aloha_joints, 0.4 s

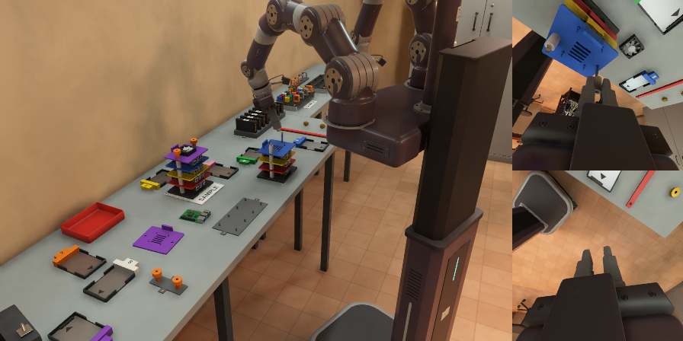R joints 18 20 34 102 0 24 -78, 391 -294 1067, 0 0 -100, 87 -50 0, 21. L joints -11 48 25 68 23 51 46, 482 40 1028, -22 -26 -94, 78 -63 -1, 13. Torso joints 887. Base. Camera -554 1022 1604, 67 -57 -47, -66 -75 -4
[-0.189, 0.842, 0.439, 1.182, 0.394, 0.893, 0.804, 0.14, 0.308, 0.347, 0.596, 1.781, 0.003, 0.415, -1.363, 0.22, 0.887, 0.000, 0.000, 0.000]

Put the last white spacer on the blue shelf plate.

[-0.205, 0.829, 0.454, 1.201, 0.408, 0.870, 0.802, 0.00, 0.308, 0.348, 0.595, 1.780, 0.004, 0.416, -1.363, 0.22, 0.887, 0.000, 0.000, 0.000]
